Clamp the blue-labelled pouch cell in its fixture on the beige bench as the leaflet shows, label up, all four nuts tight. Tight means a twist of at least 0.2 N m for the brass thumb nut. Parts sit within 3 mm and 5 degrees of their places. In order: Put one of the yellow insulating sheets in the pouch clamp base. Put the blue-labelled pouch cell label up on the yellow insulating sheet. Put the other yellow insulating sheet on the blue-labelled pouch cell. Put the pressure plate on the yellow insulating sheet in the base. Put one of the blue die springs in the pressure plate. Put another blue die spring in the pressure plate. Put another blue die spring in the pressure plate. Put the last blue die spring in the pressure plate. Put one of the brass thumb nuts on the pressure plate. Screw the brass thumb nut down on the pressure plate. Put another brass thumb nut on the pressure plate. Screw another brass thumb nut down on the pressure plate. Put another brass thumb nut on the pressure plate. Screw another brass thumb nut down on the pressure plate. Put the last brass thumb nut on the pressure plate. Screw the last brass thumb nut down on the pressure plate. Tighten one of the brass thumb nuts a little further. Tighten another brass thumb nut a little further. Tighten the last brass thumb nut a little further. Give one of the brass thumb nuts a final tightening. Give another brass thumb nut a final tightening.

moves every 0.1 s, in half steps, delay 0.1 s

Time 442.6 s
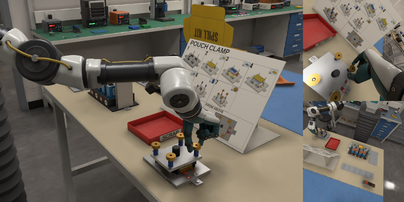C523 R528608427500600500571500570017t516524625i515569626m507544576r491540568l479539561e435546419

Rr499500498l500500498
Rt499501500m500499498
Rt499496500i500505500m500500498
hold
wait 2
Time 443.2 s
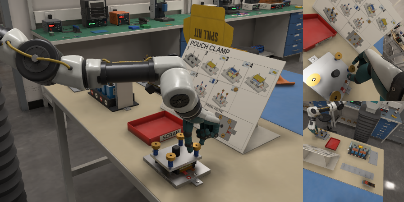C523 R528608427500600500571500570023t514520625i515574626m507544574r490540567l479540560e435546419

hold
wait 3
R494484500
R494470500
R494464500
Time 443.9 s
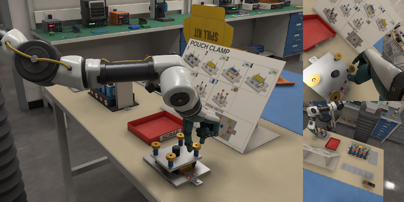C523 R528605427500600500571500570023t514520625i515574626m507544574r490540567l479540560e434547417

R494464502
R496474500
R496486500
hold
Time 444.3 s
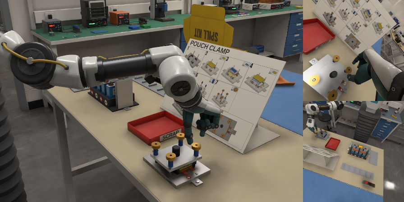C523 R528601427500600500571500570023t514520625i515574626m507544574r490540567l479540560e433547416

hold
Ri500500499
Rt501498500i501502500m499500501
Rt500491501i501511501m499500513
Rt500480501i503521501m498516537
Rt500473499i506526499m498540547
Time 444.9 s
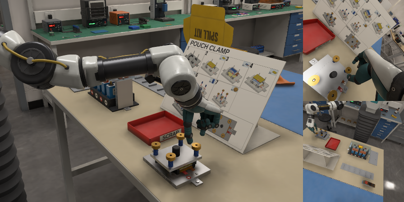C523 R528601427500600500571500570031t515515625i516581627m506543582r490540567l479540560e433547416

Rt501476497m499555535
Ri506512498m502547515
Rm502527502
hold
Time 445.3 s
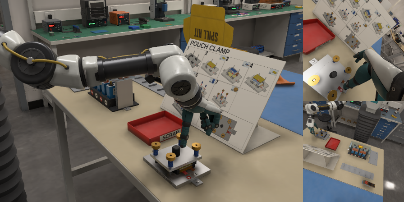C523 R528601427500600500571500570096t515489623i523604625m505600626r490540567l479540560e433547416

hold
hold
R496498500t499511502i500494501m500494500
R496502500498502500500t499517502i500488501m500488500
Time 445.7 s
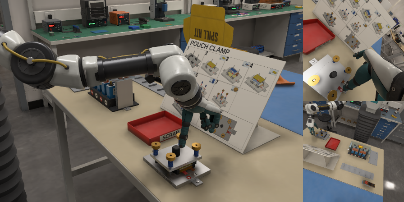C523 R528601427500600500571500570096t515490623i524602625m506604625r490540567l479540560e433547416

R496502500i500490500m500488500
R496502500500502500500t500510500m500488500
R496502500t500508499i500494499m500488500
R496502500500502498500t500510500i500490500m500488500
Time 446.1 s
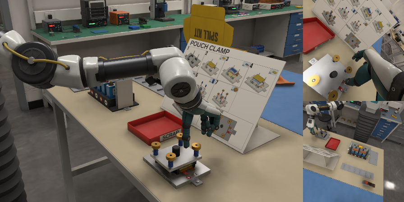C523 R528603427500600500572500569068t515507625i524591626m506588625r490540567l479540560e433547416

R496502500t500511500i500489500m500488500
R494502500500502500500t500509500i500489500m500495500
R496500500500502500500t500502500i500496500m500495500
R496502500t500502500i500495500m500497500
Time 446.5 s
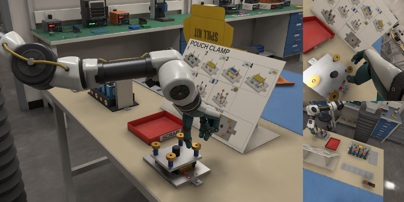C523 R528604427500600500573500568045t515517625i523578626m506578625r490540567l479540560e433547416

R496502500t500502499i500498499r500500499
R496502500500502500500t501513498i500493499m500493499r500500497l500500498
R496500502t500504500i500497500m500498500r500500499l500499500
R494500502t500498500i500500501m500501500r500500501
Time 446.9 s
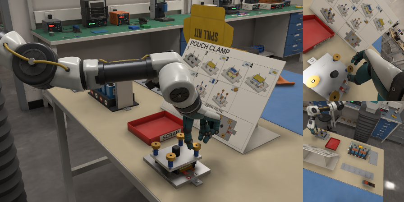C523 R529605427500600500574500567032t515525624i523573625m506572625r490540565l479539559e433547417

R494500500t500494501l500500501
R496502500i500501500
R496500502
R494500502
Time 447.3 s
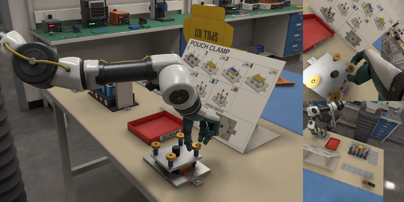C523 R529607427500600500574500567041t515519624i523574626m506575625r490540566l478539560e434547418

R494500500
R496500500
R496500500
R496500502
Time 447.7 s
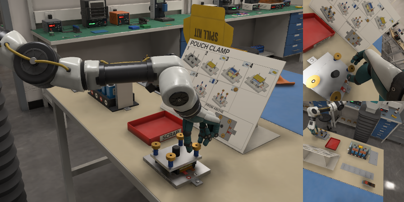C523 R529608427500600500574500567041t515519624i523574625m506575625r490540566l478539560e434547418

R494500502
R494498500
hold
R496496500
